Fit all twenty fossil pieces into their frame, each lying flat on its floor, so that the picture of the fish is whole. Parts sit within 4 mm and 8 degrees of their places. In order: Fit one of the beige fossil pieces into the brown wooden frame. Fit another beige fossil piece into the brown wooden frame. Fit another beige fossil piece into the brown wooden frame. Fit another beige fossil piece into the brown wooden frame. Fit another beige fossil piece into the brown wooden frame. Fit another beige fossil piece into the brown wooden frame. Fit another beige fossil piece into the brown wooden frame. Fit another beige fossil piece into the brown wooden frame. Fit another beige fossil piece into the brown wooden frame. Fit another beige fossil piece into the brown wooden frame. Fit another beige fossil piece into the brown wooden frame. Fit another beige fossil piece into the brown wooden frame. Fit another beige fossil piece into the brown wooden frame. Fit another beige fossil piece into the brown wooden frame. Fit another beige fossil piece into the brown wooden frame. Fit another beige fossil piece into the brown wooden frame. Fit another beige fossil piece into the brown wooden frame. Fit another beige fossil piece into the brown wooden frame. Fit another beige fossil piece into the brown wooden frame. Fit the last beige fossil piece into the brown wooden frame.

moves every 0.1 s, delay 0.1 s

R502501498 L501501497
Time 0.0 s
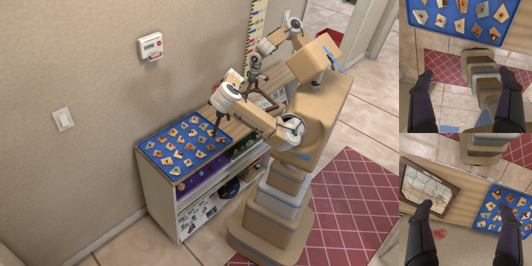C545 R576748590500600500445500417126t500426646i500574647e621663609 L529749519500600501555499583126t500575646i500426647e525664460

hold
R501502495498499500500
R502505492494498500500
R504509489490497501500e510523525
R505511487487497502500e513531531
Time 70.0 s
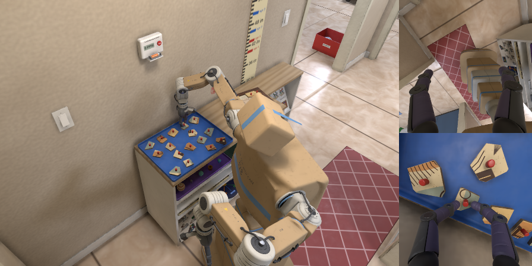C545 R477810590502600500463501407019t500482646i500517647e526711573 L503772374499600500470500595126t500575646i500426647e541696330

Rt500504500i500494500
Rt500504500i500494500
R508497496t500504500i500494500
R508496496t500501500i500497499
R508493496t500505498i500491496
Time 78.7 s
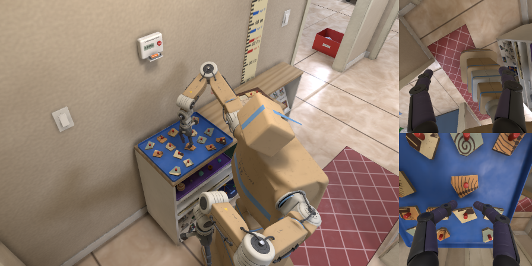C545 R480802538500600501564501423031t500476646i500524647e519701567 L503772374499600500470500595126t500575646i500426647e541696330

R479504476
R489503486
R497503493 L503501500
hold
hold
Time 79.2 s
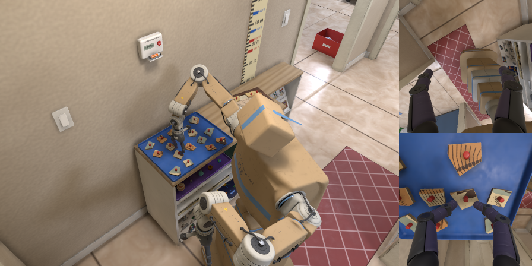C545 R472804530500600500564500423031t500476646i500524647e506699557 L503772374499600500470500595126t500575646i500426647e541696330

hold
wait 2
R503505498t500505500i500494500
R503510498
R503513498t500505500i500494500
R503513499t500505500i500494499
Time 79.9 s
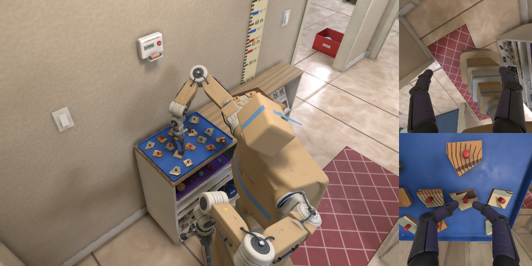C545 R472806530499600500564500423024t500480646i500520647e505700557 L503772374499600500470500595126t500575646i500426647e541696330

R503509498t500505500i500494500
R503504498t500505500i500494500
Rt500505500i500495500
Rt500505500i500494500
Rt500502499i500495498
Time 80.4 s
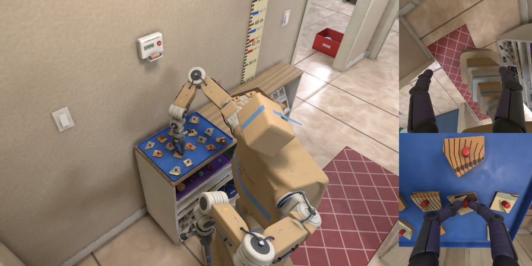C545 R472810530499600500564500423009t500486646i500513647e504702556 L503772374499600500470500595126t500575646i500426647e541696330

R503498499t500506497i500489495
R503495499t500510495i500484492
R503491498t500511495
R503490498t500511495i500484493
R503491498
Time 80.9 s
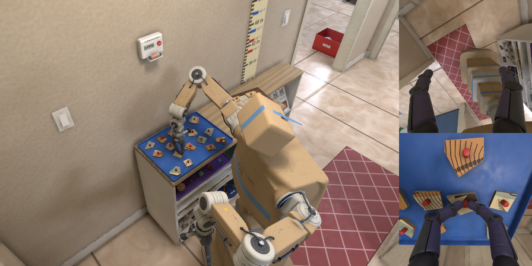C545 R472808530499600500564500423006t500487646i500511646e505701557 L503772374499600500470500595126t500575646i500426647e541696330

R502494498
hold
hold
hold
R505495501500500499500
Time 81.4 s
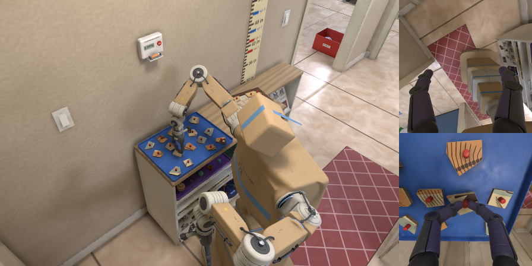C545 R472806530499600500564500423006t500488646i500511647e506700557 L503772374499600500470500595126t500575646i500426647e541696330

R509490504500499499500
R518485514500497500500
R527484524501494500500
R535488531501492500500e536504524
R538494534501492499500e536495517
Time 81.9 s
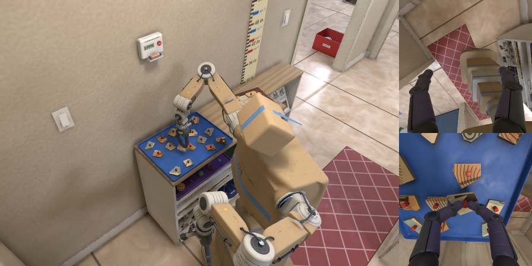C545 R479800537499600500569500427006t500488646i500511647e515701564 L504772374499600500470500595126t500575646i500426647e541696330

R540497538501491499500e538486511
R542499540501490499500e536482505
R544500542501490499500
R543500542501491499500
R543500542500491500500
